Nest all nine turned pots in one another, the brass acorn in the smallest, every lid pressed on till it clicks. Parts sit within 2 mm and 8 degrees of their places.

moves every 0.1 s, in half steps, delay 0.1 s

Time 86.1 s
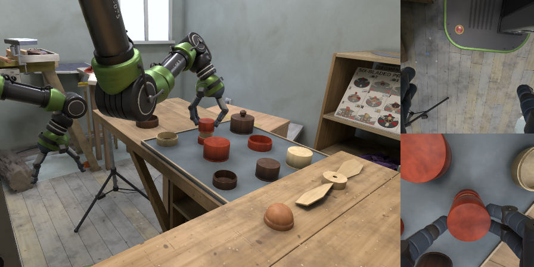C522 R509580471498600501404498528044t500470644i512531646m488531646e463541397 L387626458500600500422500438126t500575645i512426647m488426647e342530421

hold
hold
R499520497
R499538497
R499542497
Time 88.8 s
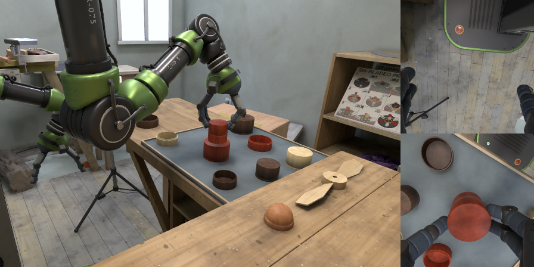C522 R516567430498600501405497532044t500470643i512532646m488531646e454546371 L387626458500600500422500438126t500575645i512426647m488426647e342530421

R516532390498504499500
R514544414
R509546444
R505540471
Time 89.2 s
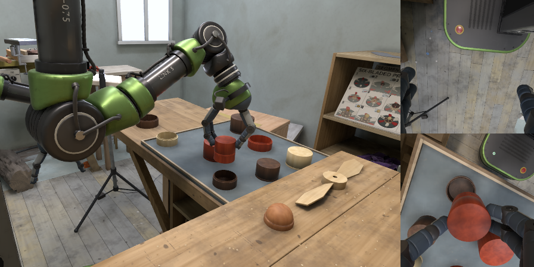C522 R519572410498600501406497534044t500470643i512532646m488531646e444545361 L387626458500600500422500438126t500575645i512426647m488426647e342530421

R501524489
hold
R500504500
hold
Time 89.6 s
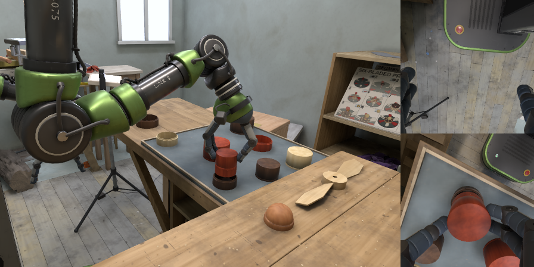C522 R520577407498600501406498534044t500470643i512532646m488531646e441545359 L387626458500600500422500438126t500575645i512426647m488426647e342530421

R500500500
hold
hold
hold
hold
R499500502
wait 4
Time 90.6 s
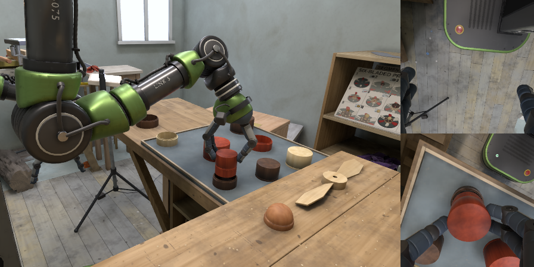C522 R520578407498600500406498534044t500470643i512532646m488531646e441545359 L387626458500600500422500438126t500575645i512426647m488426647e342530421

R501502498502500501500
R501508498504500502500
R501510498
R498510499502498501500
R498508499500492500500
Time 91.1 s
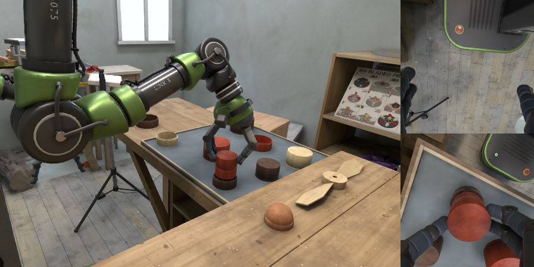C522 R520579407497600502406497534044t500470643i512532646m488531646e441545359 L387626458500600500422500438126t500575645i512426647m488426647e342530421

R500508500500486500500
R500508500500482500500
R500508500500482500500
R500508500500480500500
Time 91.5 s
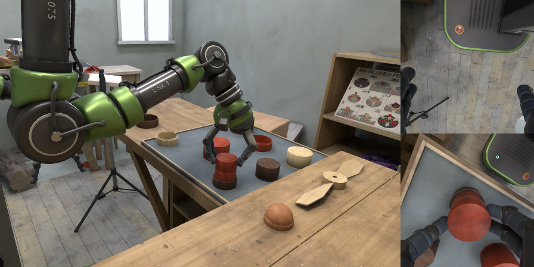C522 R520581407497600502404497526044t500470643i512532646m488531646e439545358 L387626458500600500422500438126t500575645i512426647m488426647e342530421

R500510500500478500500
R498510499500484500500
R499510497
R499510497
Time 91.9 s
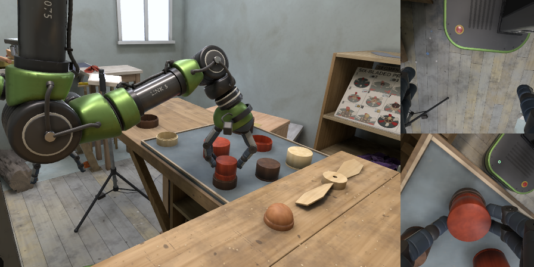C522 R520583407497600501401497515044t500470643i512532646m488531646e438544358 L387626458500600500422500438126t500575645i512426647m488426647e342530421

R498510499
R498510499
R500510500
hold
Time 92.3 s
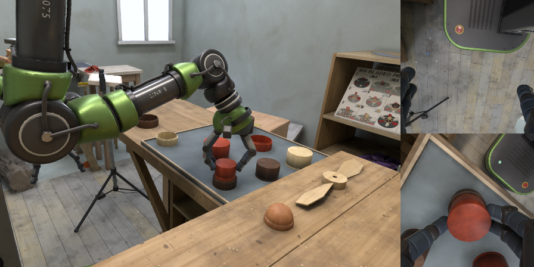C522 R520585407497600501401497515044t500470643i512532646m488531646e437544357 L387626458500600500422500438126t500575645i512426647m488426647e342530421

hold
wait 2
R498500499500498500500t500516496i500486497m500486497
R498500499500496500500t500499500i500499500m500499500
Ri500501500m500501500
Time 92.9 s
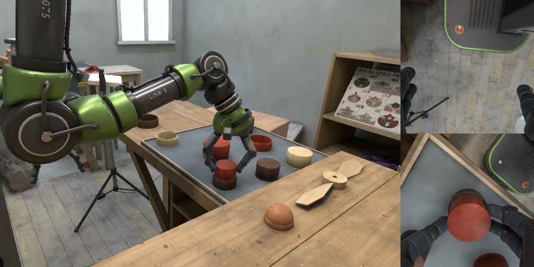C522 R520585407497600501401497515045t500470643i512532646m488531646e437544357 L387626458500600500422500438126t500575645i512426647m488426647e342530421

Rt500498500i500503500m500503500
Rt500498500i500504500m500504500
R500498500t500492501i500508500m500509500
R500484500500502500500t500488501i500509500m500509500
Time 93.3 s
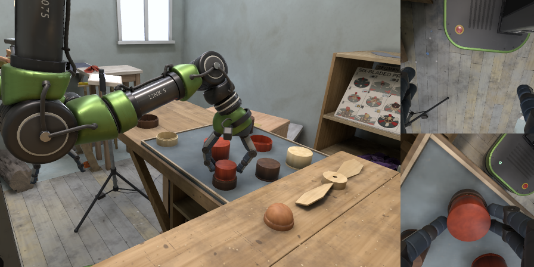C522 R520585406497600501401497513051t500467644i512535646m488534647e437544357 L387626458500600500422500438126t500575645i512426647m488426647e342530421

R502466501t500490501i500507500
R517448506t500495501
R535442514i500501500
R564452528499502497500
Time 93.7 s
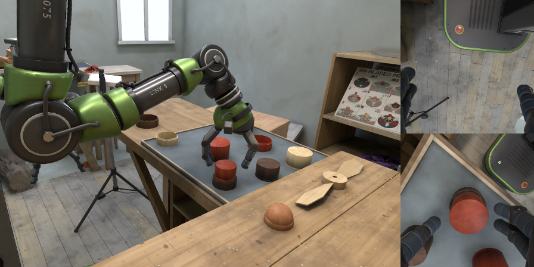C522 R520580407497600501401497514069t500456645i512543646m488542647e438544358 L387626458500600500422500438126t500575645i512426647m488426647e342530421

R586470538
R601490543499500497500
R603504544499500497500
R592518539
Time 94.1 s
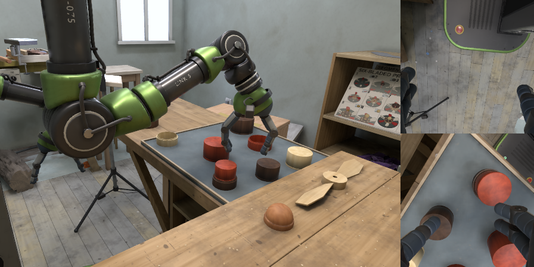C522 R534574413498600501401498515070t500456645i512543646m488543647e451546368 L387626458500600500422500438126t500575645i512426647m488426647e342530421

R573528532500500496500
R548534520
R524532509
R510520502
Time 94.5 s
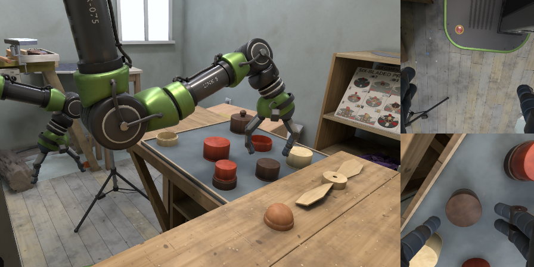C522 R548579419499600500401499515070t500456645i512543646m488543647e462545375 L387626458500600500422500438126t500575645i512426647m488426647e342530421

hold
hold
R498500499
hold
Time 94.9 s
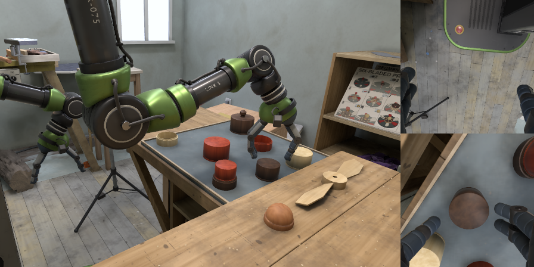C522 R550581419500600500401500515070t500456645i512543646m488543646e462545375 L387626458500600500422500438126t500575645i512426647m488426647e342530421

R498502499
R498514499
R497530501
R497538501
R500536500498500499500
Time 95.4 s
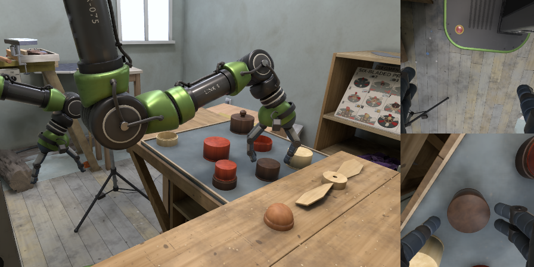C522 R549585419500600500401500515070t500456645i512543646m488543646e462545375 L387626458500600500422500438126t500575645i512426647m488426647e342530421

R500522500
hold
hold
hold
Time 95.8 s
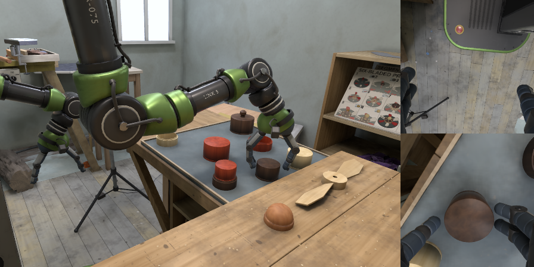C522 R550589419500600500401500515070t500456645i512543646m488543646e461545375 L387626458500600500422500438126t500575645i512426647m488426647e342530421

R498502499t500504500i500496500m500496500
Rt500505500i500495500m500495500
Rt500505500i500495500m500495500
Rt500505500i500495500m500495500
Rt500505500i500495500m500495500
Rt500505500i500495500m500495500
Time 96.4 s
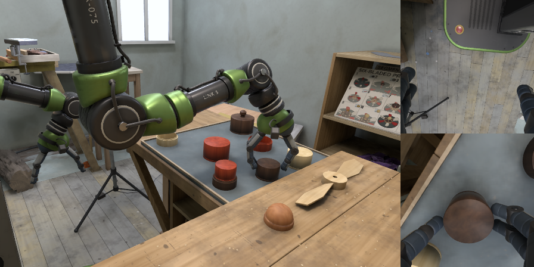C522 R549589419500600500401500515060t500461646i512538646m488538647e461545375 L387626458500600500422500438126t500575645i512426647m488426647e342530421

Rt500501500i500499500m500499500
Rt500513498i500491499m500491499
R498484499t500526493i500481496m500481496
R496466498t500535488i500473493m500473493
R489440495t500532488
R478424490t500533488i500471492m500471492
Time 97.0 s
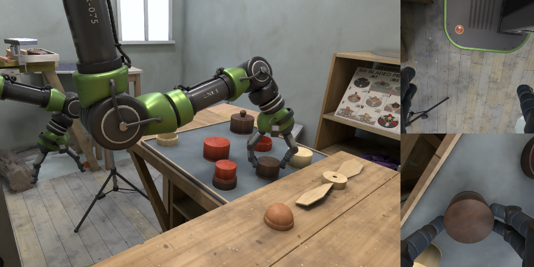C522 R549587419500600500401500515053t500466645i512536646m488536647e461545375 L387626458500600500422500438126t500575645i512426647m488426647e342530421

R452424480501500503500t500532489
R427436468
R406458460
R397478456498500504500
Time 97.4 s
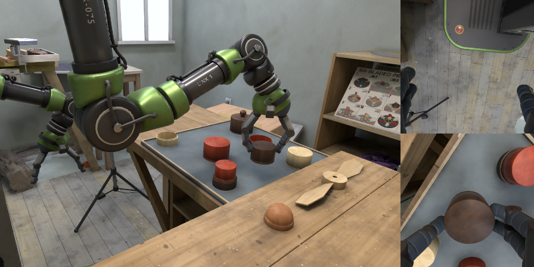C522 R542574416500600500401500515053t500466645i512536646m488536647e458546372 L387626458500600500422500438126t500575645i512426647m488426647e342530421

R401494458
R414500462
R438506473501500503500
R460510481
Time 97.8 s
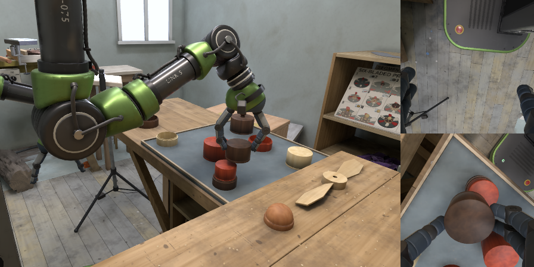C522 R525572409499600500401499515053t500466645i512536646m488536647e444546363 L387626458500600500422500438126t500575645i512426647m488426647e342530421

R480510491
hold
hold
hold
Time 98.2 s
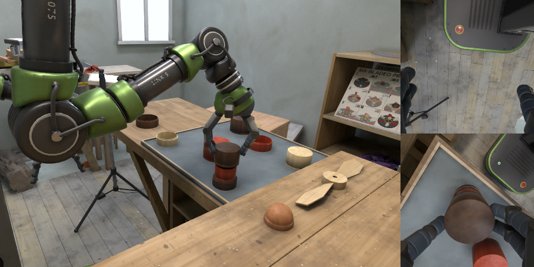C522 R520573406498600500401498515053t500466645i512536646m488536647e440545359 L387626458500600500422500438126t500575645i512426647m488426647e342530421

hold
R500504500
R498508499
R498512499
R498510499
